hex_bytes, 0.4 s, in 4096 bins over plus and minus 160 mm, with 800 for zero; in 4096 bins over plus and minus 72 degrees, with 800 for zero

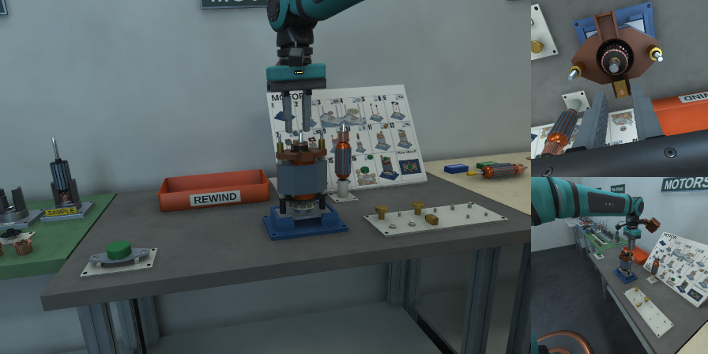R 61 103 722, 0 100 0, -99 0 -17, 26. Base. Camera 313, -2 28 96, 100 6 0

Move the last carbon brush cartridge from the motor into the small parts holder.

8017F9857800800800C43800800800
